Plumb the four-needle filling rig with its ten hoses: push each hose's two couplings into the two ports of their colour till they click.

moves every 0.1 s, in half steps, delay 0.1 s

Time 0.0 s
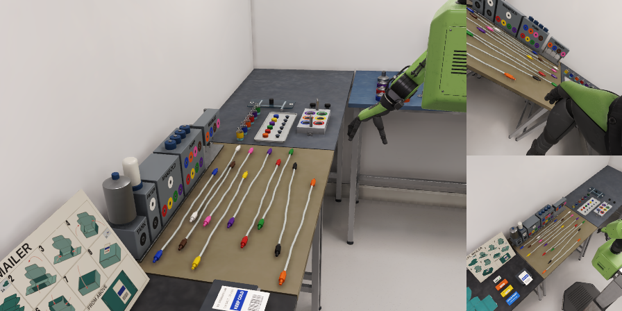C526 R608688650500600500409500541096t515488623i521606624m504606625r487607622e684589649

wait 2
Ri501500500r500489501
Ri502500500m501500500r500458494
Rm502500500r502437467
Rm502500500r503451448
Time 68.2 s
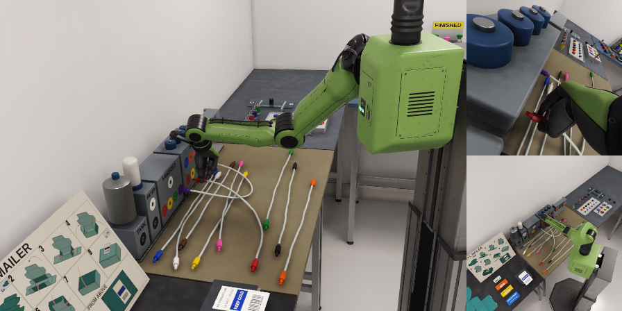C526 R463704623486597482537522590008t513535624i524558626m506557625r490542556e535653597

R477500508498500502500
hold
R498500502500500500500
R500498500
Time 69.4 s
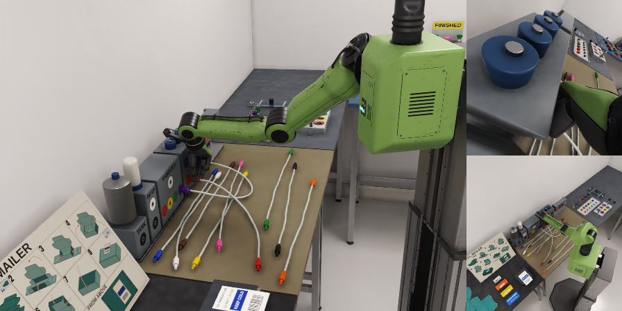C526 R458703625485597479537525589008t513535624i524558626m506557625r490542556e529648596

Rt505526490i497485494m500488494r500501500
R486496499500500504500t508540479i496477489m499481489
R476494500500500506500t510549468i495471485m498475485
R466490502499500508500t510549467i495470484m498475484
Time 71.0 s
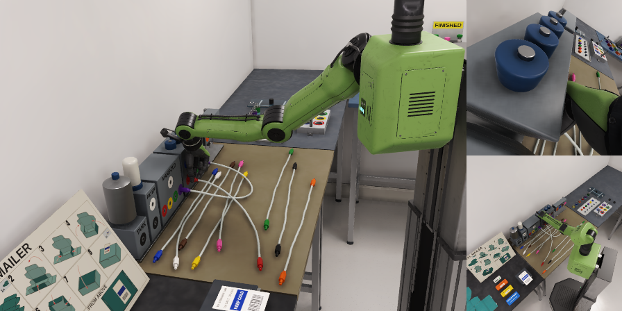C526 R455703625485596478537526589017t514532623i524564625m506564625r490541562e526646595

R504492504502500500500i499502500m500503500
R510472507504500498500t501497500m500499500
R517452509506500496500t500501500
R534440506508496495500
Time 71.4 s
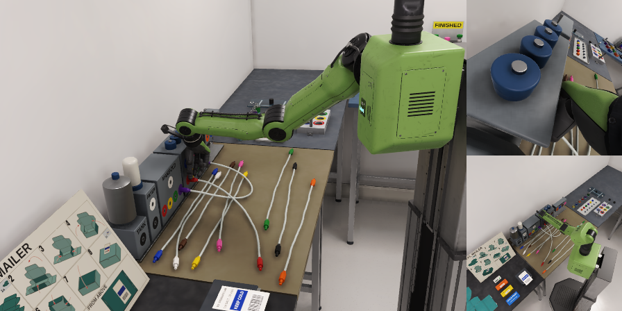C526 R457699627485597480537525589029t516524625i523568625m506568625r490540565e527646596

R548442501512488495500t499502500
R550460497516470499500
R549480491520456501500
R543492485518448501500t500501500
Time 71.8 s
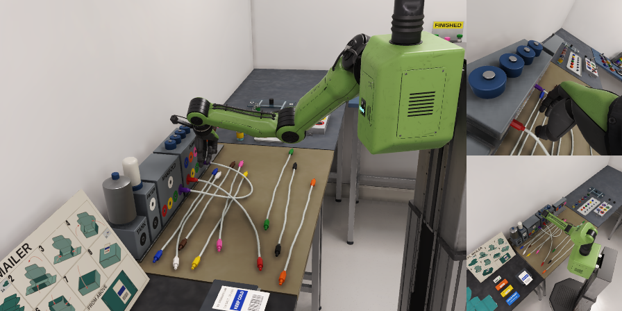C526 R466689627489599488524514596027t515525625i523568625m506567625r490540565e537651602

R538498478518446501500
R534504472516446501500
R532510466514446501500
R531516462512446499500
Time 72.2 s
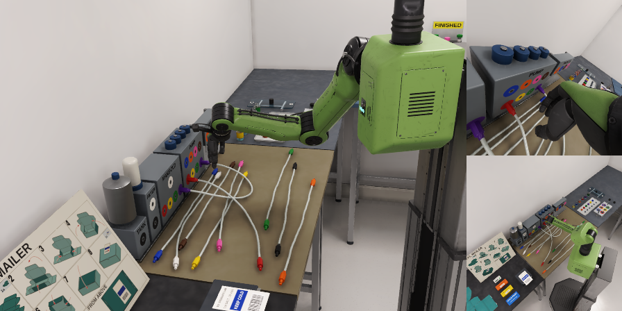C526 R475689623490599497484502599026t515526625i523568625m506567625r490540565e554657608

R531524458510446499500
R529532456510446501500
R529534452508446501500
R532536448508446501500
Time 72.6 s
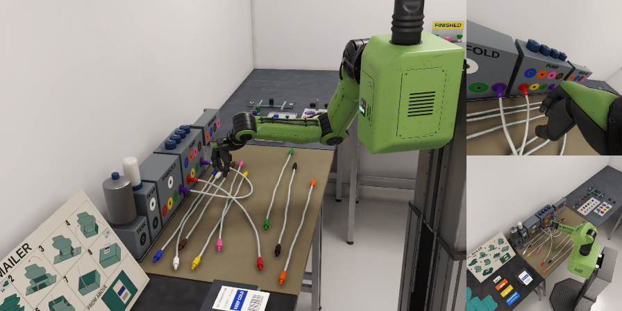C526 R482694615491600502447494585026t515526625i523568625m506567625r490540566e569659611

R531532450506450502500
R529526458504460502500
R520516469502472502500
R509510483
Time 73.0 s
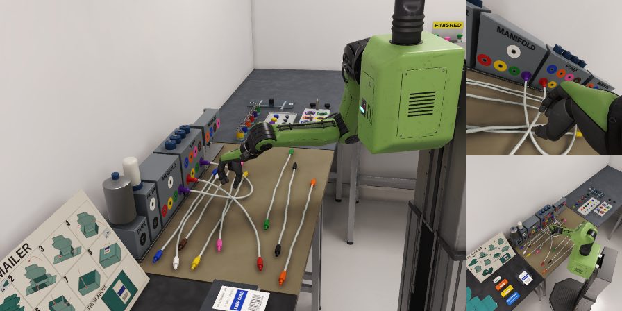C526 R488700606489599503422490562026t515526625i523568625m506567625r490540566e583659612

R502504494500496500500
hold
hold
hold
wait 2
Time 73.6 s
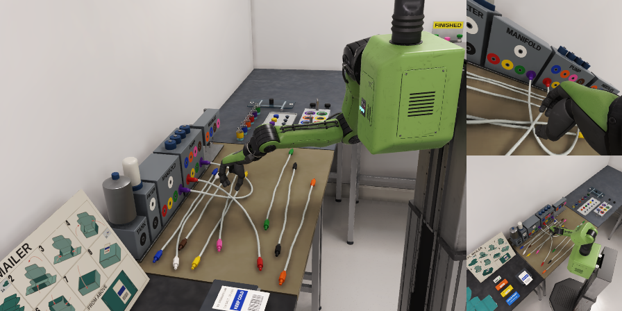C526 R489701604489599503420489559026t515526625i523568625m506567625r490540566e585659612

hold
R500500498 B498500501
B489500505
B475500512
B461499519
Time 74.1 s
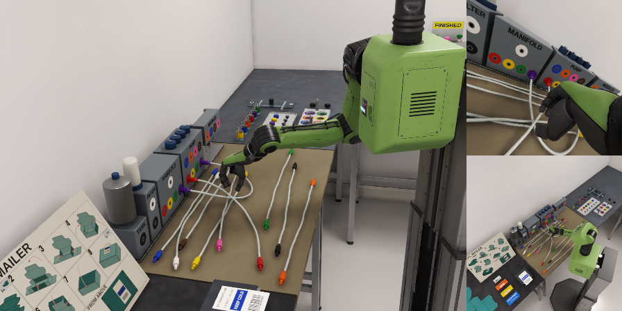C526 R490701603489599503420490558026t515526625i523568625m506567625r490540566e586659612

B450499524
B442499526
B438499528
R498500500 B440498529
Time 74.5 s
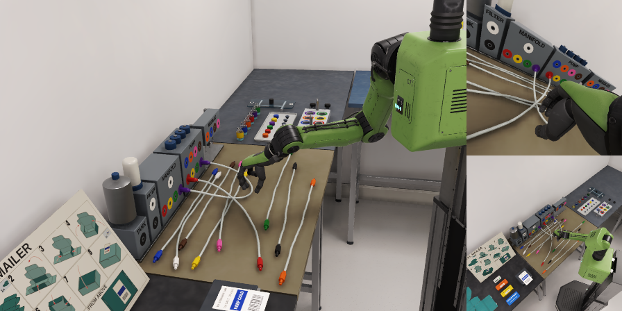C526 R507701598489599502416490553026t515526625i523568625m506567625r490540566e600659613

B445498527
B453499522
R498502500 B465499515
B479500509
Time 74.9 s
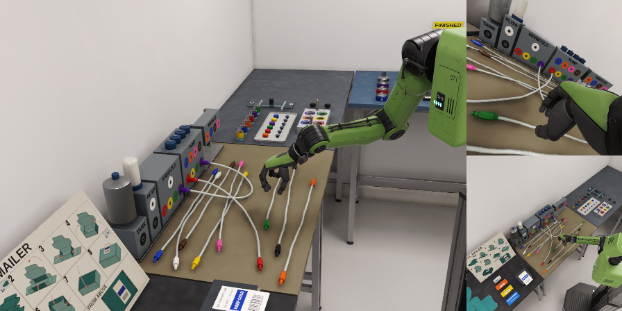C526 R523701594489599501412489546026t515526625i523568625m506567625r490540566e616659615

B493500505
B500500512
B502500528
B501500544
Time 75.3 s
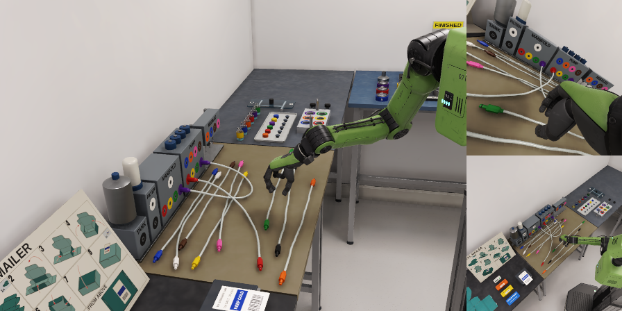C526 R524701591489599500411490544026t515526625i523568625m506567625r490540566e619659616

B500500557
R500498498 B499500566
R498500496 B499500571
B500500572
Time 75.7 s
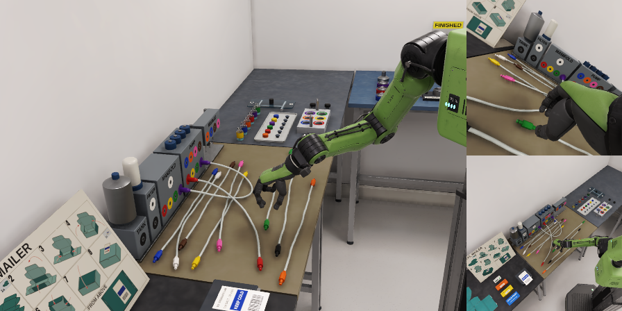C526 R516701568489599498404490527026t515526625i523568625m506567625r490540566e605659610

B500500570
B500500563
B500500553
R502500502 B500500540
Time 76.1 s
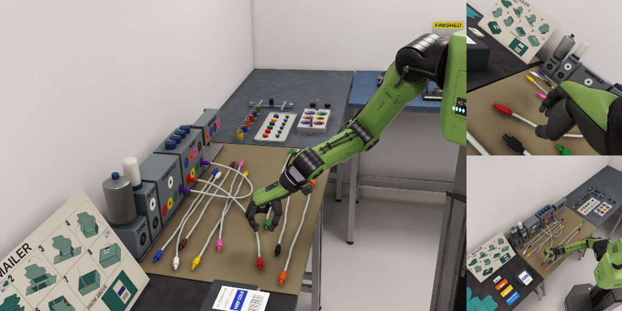C526 R511701540489599496401490508026t515526625i523568625m506567625r490540566e590660598

B500500526
hold
R502500504
hold
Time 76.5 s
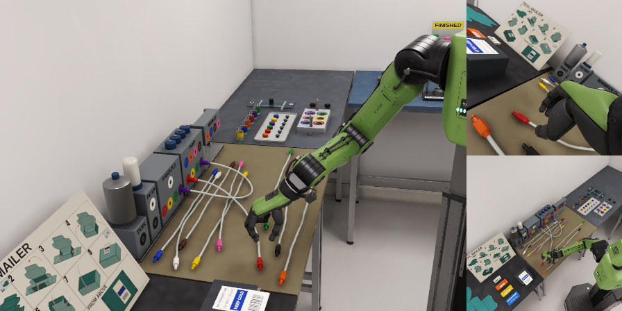C526 R510701531490599496401490502026t515526625i523568625m506567625r490540566e585659593

hold
hold
hold
R489522485498498498500t500502499i500501500
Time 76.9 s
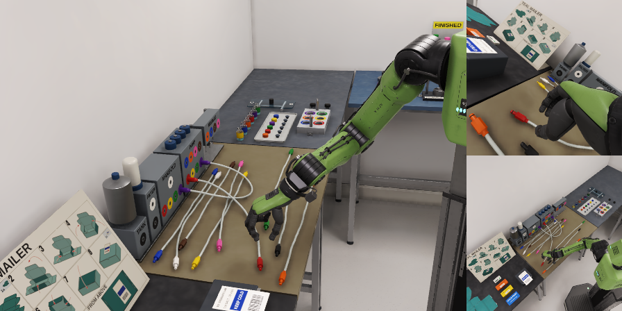C526 R511701531490599496401490502026t515526625i523568625m506567625r490540566e585659593

R480544473496498494500t501506499i500498500m500498500
R480552467496498494500t500501500i500498500m500499500
R484546471498496494500t500505499m500498499
R491540483498498496500t500497500m500501500
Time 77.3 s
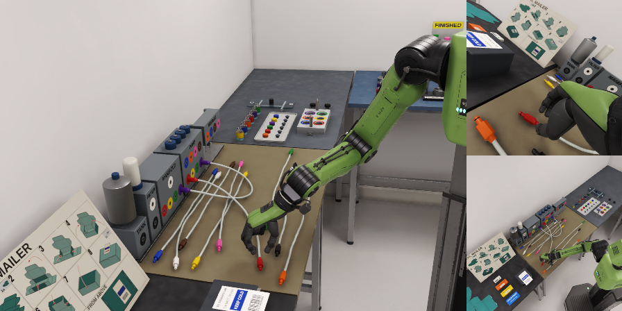C526 R507710526493600494400493501021t515530624i523566625m506566625r490540566e586664586

R496534496498498498500
R500520502m500501501
hold
Rt500499501
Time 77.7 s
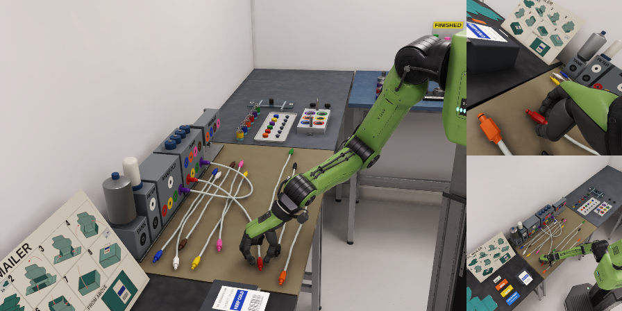C526 R507715525495600493400495499023t515529623i523566625m506567625r490540566e586666581

Rt500501501i500497500m500496500
Rt500502501i500496500m500495500
Rt501503501m500495500
R498506504t501504500i500496500m500495500
